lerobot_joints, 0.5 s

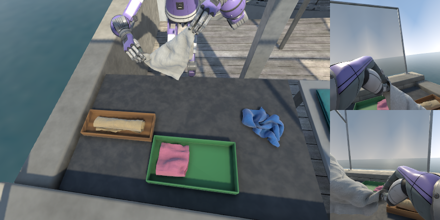R joints 74 34 -23 98 56 -53 35, 656 -116 1058, 31 66 -68, 91 0 41, 0, tips 15 44 122, 20 57 125, 4 55 125, -13 51 121. L joints 91 32 -22 102 49 -65 39, 650 121 1212, 48 -57 -67, -82 -1 -57, 0, tips 14 -39 125, 22 -50 125, 3 -47 125, -13 -47 122. Torso joints 397. Base. Camera 1306 151 1647, -51 -17 -85, -15 98 -11
{"right_j1.pos": 73.5, "right_j2.pos": 33.6, "right_j3.pos": -22.6, "right_j4.pos": 98.3, "right_j5.pos": 56.2, "right_j6.pos": -52.8, "right_j7.pos": 34.9, "right_grip.pos": 0, "right_thumb_x.pos": 15.4, "right_thumb_y.pos": 43.9, "right_thumb_z.pos": 121.9, "right_index_x.pos": 19.9, "right_index_y.pos": 56.8, "right_index_z.pos": 125.2, "right_middle_x.pos": 4.5, "right_middle_y.pos": 55.0, "right_middle_z.pos": 124.7, "right_ring_x.pos": -12.6, "right_ring_y.pos": 51.1, "right_ring_z.pos": 121.3, "left_j1.pos": 90.6, "left_j2.pos": 32.0, "left_j3.pos": -21.6, "left_j4.pos": 101.9, "left_j5.pos": 49.3, "left_j6.pos": -64.8, "left_j7.pos": 39.2, "left_grip.pos": 0, "left_thumb_x.pos": 13.6, "left_thumb_y.pos": -38.8, "left_thumb_z.pos": 124.8, "left_index_x.pos": 21.8, "left_index_y.pos": -49.6, "left_index_z.pos": 125.5, "left_middle_x.pos": 3.0, "left_middle_y.pos": -46.7, "left_middle_z.pos": 125.2, "left_ring_x.pos": -12.8, "left_ring_y.pos": -47.1, "left_ring_z.pos": 121.9, "t1.pos": 396.5, "forward.pos": 0.0, "left.pos": 0.0, "turn_left.pos": 0.0}

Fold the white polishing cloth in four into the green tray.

{"right_j1.pos": 72.5, "right_j2.pos": 32.9, "right_j3.pos": -23.0, "right_j4.pos": 98.9, "right_j5.pos": 54.7, "right_j6.pos": -52.1, "right_j7.pos": 35.5, "right_grip.pos": 18, "right_thumb_x.pos": 15.3, "right_thumb_y.pos": 30.6, "right_thumb_z.pos": 124.4, "right_index_x.pos": 21.1, "right_index_y.pos": 61.7, "right_index_z.pos": 125.2, "right_middle_x.pos": 3.4, "right_middle_y.pos": 62.7, "right_middle_z.pos": 125.0, "right_ring_x.pos": -12.6, "right_ring_y.pos": 61.7, "right_ring_z.pos": 121.2, "left_j1.pos": 91.5, "left_j2.pos": 31.7, "left_j3.pos": -21.7, "left_j4.pos": 101.4, "left_j5.pos": 49.4, "left_j6.pos": -65.3, "left_j7.pos": 39.3, "left_grip.pos": 0, "left_thumb_x.pos": 17.6, "left_thumb_y.pos": -66.7, "left_thumb_z.pos": 112.2, "left_index_x.pos": 19.2, "left_index_y.pos": -33.5, "left_index_z.pos": 118.3, "left_middle_x.pos": 4.8, "left_middle_y.pos": -38.7, "left_middle_z.pos": 120.9, "left_ring_x.pos": -12.8, "left_ring_y.pos": -47.4, "left_ring_z.pos": 121.8, "t1.pos": 396.5, "forward.pos": 0.1, "left.pos": 0.1, "turn_left.pos": 0.0}
